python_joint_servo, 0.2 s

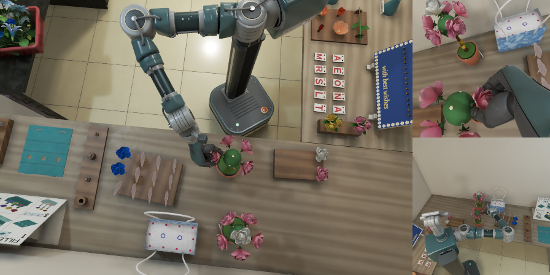R joints 88 120 -105 119 93 -36 70, 357 -438 262, 38 67 -64, 55 -72 -42, 11, tips 15 27 124, 15 61 126, 7 44 65, -10 42 58, -22 41 53. Torso joints 826. Base. Camera 467 -546 1238, -20 11 -97, 49 87 0
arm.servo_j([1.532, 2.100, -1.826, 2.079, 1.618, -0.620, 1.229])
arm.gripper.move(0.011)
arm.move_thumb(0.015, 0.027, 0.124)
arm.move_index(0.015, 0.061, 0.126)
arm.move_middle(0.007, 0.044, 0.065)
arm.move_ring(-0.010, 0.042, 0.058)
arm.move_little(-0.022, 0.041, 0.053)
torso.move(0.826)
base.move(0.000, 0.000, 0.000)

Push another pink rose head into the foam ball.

arm.servo_j([1.519, 2.153, -1.839, 2.202, 1.293, -0.605, 1.662])
arm.gripper.move(0.012)
arm.move_thumb(0.015, 0.025, 0.124)
arm.move_index(0.015, 0.062, 0.125)
arm.move_ring(-0.010, 0.042, 0.059)
arm.move_little(-0.021, 0.041, 0.053)
